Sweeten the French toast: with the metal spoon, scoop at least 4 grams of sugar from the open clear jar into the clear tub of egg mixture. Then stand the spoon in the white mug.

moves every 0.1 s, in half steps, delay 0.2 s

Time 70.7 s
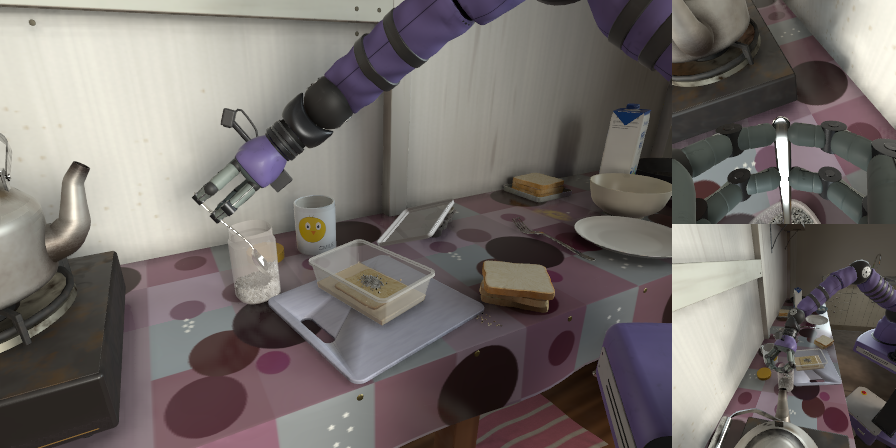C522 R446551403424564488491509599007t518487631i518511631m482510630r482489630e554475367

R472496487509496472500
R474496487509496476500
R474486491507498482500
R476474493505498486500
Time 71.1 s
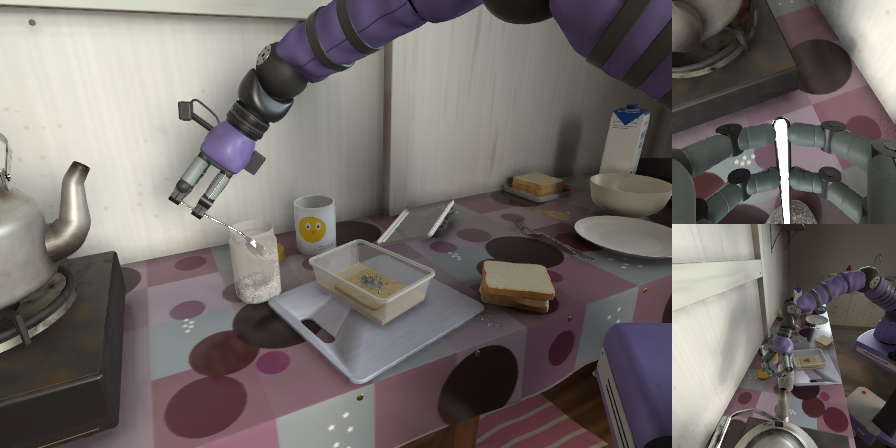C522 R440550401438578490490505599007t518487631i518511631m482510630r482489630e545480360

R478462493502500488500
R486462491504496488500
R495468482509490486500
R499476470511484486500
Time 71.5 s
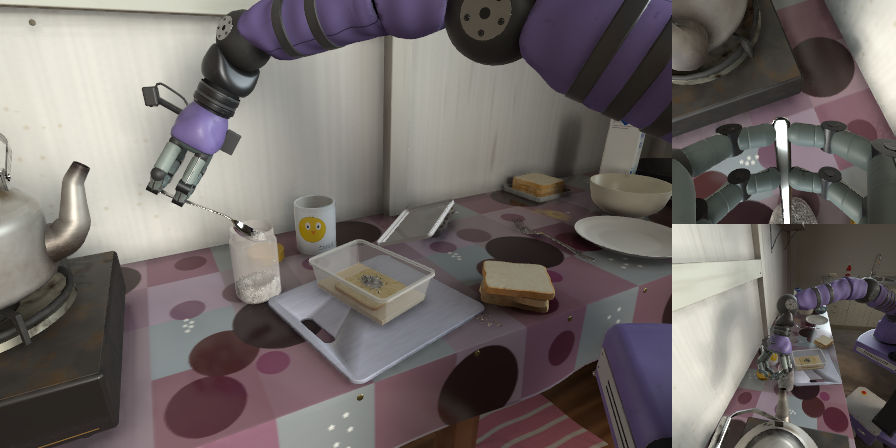C522 R436544399447584492489503599007t518487631i518511631m482510630r482489630e538488357

R501484462512478488500
R511490462510478490500
R527492467508482492500
R545494476504486494500
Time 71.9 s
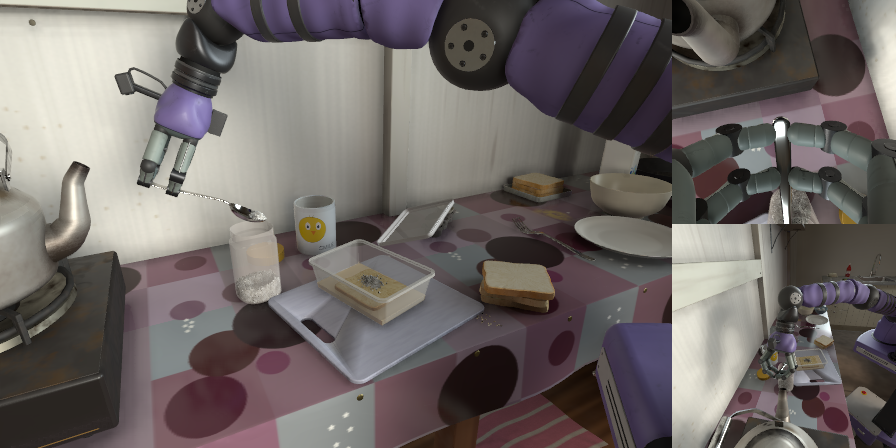C522 R436540392457590493473495596007t518487631i518511631m482510630r482489630e535492354

R559498482498492496500
R567506486496496498500
R570514489496496498500e543434480
R570522489496498500500
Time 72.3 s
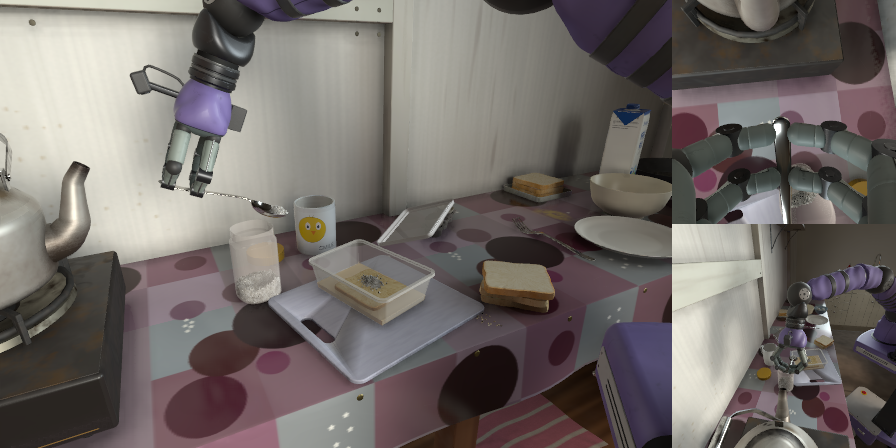C522 R447540388460591491467495594007t518487631i518511631m482510630r482489630e540478349

R566532490494498500500
R568534490494498500500
R568536492494498502500
R562530492494498502500
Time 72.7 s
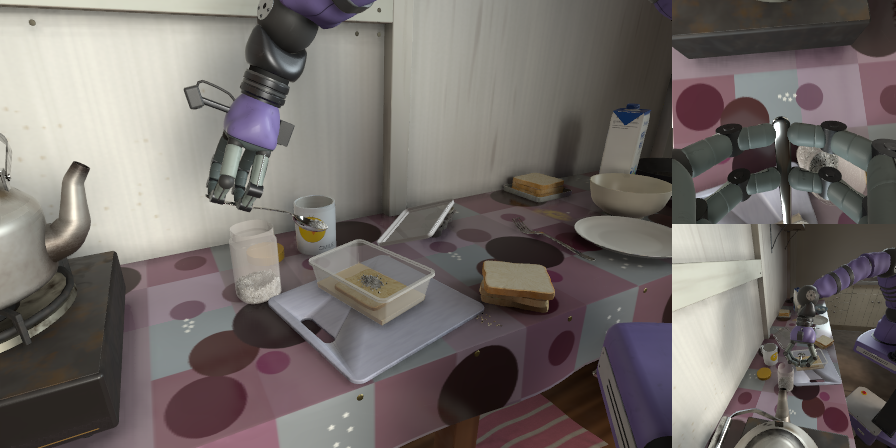C522 R464546385460591486465499594007t518487631i518511631m482510630r482489630e552463346

R548524496496500500500
R528516499498500500500
R510506494t500502499i500495497
hold
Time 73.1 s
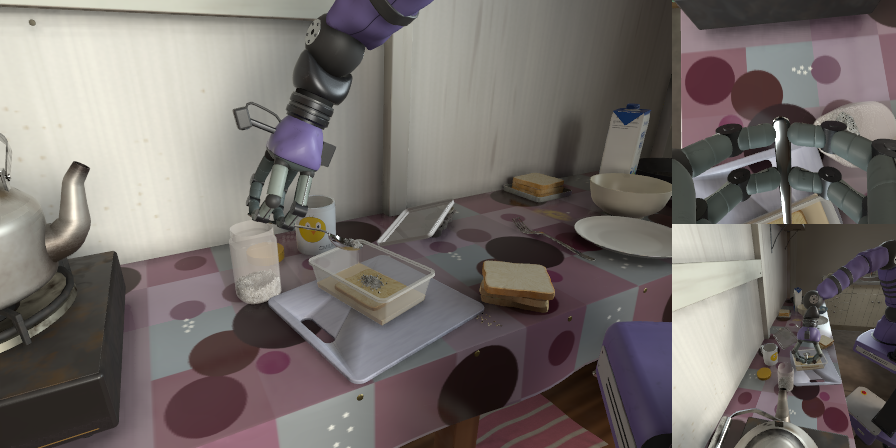C522 R475552385459589483465501594007t518487631i518511631m482510630r482489630e558459348

R502498504
R502498506
R502498504
hold
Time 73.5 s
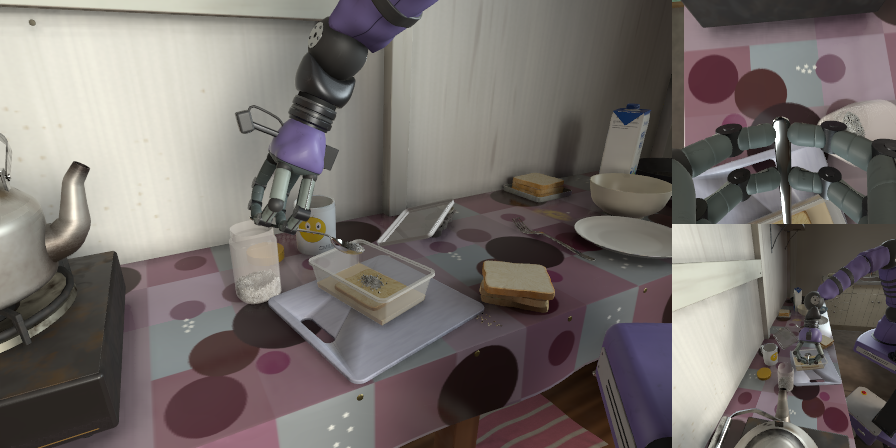C522 R475552384459589483464501593007t518487630i518511631m482510630r482489630e558458347

hold
R506496502496500508500
R514492505493500516500
R524486511489500526500
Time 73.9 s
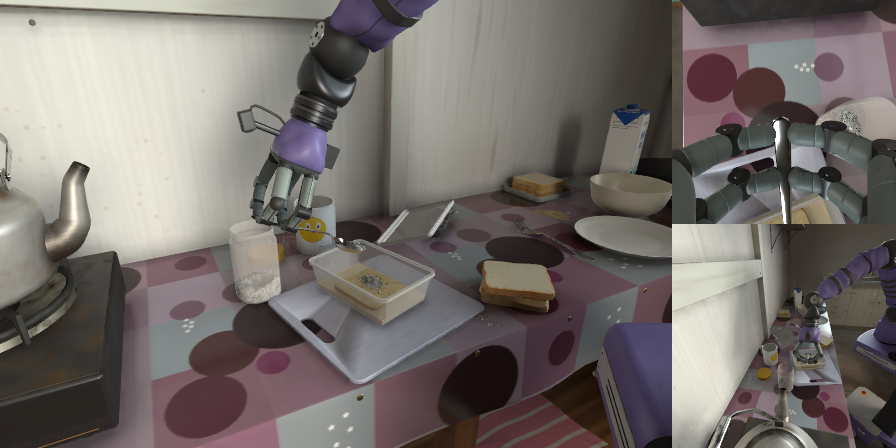C522 R475552384458589482464502593007t518487630i518511631m482510630r482489630e559458348

R528482511485500535500
R534482513485500537500
R535482515487500536500e547496536
R535482515487500532500
